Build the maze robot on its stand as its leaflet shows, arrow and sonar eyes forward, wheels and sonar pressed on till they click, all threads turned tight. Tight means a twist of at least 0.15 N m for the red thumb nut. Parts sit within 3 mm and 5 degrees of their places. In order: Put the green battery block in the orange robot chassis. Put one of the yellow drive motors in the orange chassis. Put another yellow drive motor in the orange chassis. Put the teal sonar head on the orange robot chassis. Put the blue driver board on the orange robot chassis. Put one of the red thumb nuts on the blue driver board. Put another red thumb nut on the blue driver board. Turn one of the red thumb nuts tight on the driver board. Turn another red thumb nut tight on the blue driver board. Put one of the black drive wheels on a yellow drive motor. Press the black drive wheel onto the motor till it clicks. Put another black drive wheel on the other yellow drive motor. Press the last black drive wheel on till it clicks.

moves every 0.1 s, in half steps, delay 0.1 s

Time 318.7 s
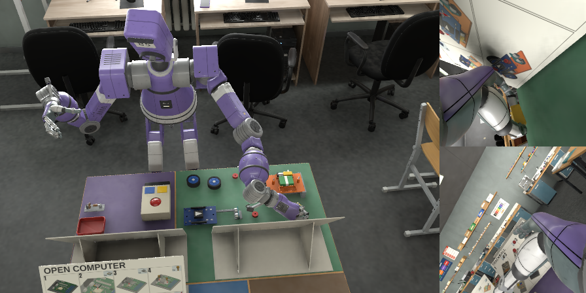C545 R357752539590497458458502409096t515488623i521606624m504606625r487607622e342818615 L572827495564559549439500579039t515490625i515418626m506455563r489457556e525790565

L489456517
L494452517
L499452513
L500470506
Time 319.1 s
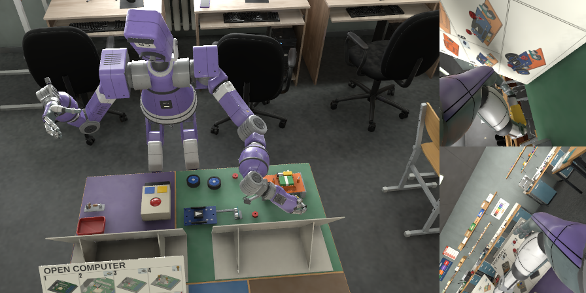C545 R357752539590497458458502409096t515488623i521606624m504606625r487607622e342819615 L571818498564559549439500579039t515490625i515418626m506455563r489457556e530788568

hold
hold
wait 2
B500502500
B501505500
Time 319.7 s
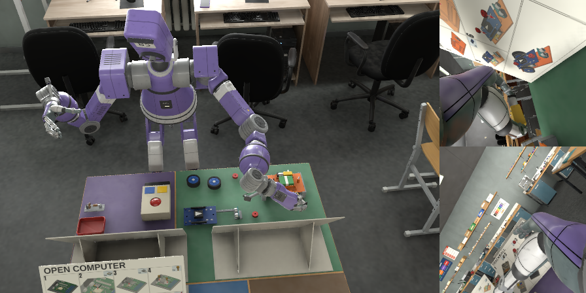C545 R357752539590497458458502409096t515488623i521606624m504606625r487607622e343819615 L571816498564559549439500579039t515490625i515418626m506455563r489457556e530788568

B502508500
B503512500
B503515500
B504518501
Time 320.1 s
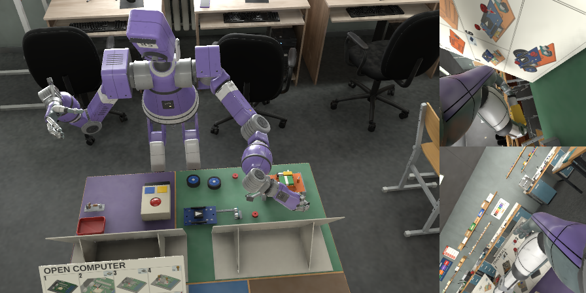C545 R361752538590497458458502409096t515488623i521606624m504606625r487607622e347819614 L574816497564559549439500579039t515490625i515418626m506455563r489457556e535788567

B505521501
B506524501
B506527500
B507529500
